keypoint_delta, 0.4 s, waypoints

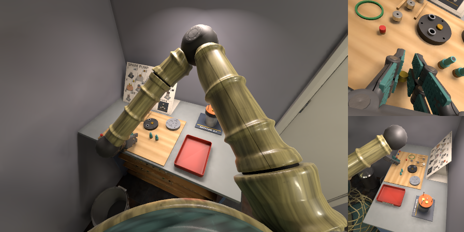R -229 591 459, 10 69 72, 99 0 -14, 16. Base. Head -13 43. Camera 1521, 0 68 73, 100 0 0

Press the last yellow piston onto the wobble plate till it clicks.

R496548462512407553498406555 B500500500
